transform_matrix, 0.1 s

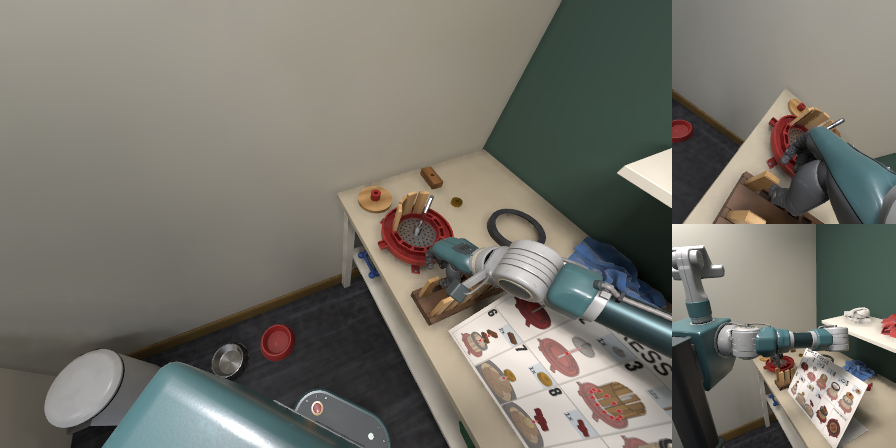R 460 -86 142, 1 -1 -100, 70 72 0, 18, tips 14 24 124, 15 70 125, 6 43 74, -10 40 66, -21 39 60. Base. Camera 121 24 692, 56 23 -80, 39 -92 0
matrix: -0.716 0.698 0.005 0.460 0.698 0.716 -0.007 -0.086 -0.009 -0.002 -1.000 0.142; gripper: 0.018; thumb: 0.014 0.024 0.124; index: 0.015 0.070 0.125; middle: 0.006 0.043 0.074; ring: -0.010 0.040 0.066; little: -0.021 0.039 0.060
base: 0.000 0.000 0.000

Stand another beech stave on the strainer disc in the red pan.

matrix: -0.708 0.707 -0.001 0.460 0.707 0.708 -0.005 -0.088 -0.003 -0.004 -1.000 0.141; thumb: 0.015 0.024 0.124; little: -0.021 0.039 0.059
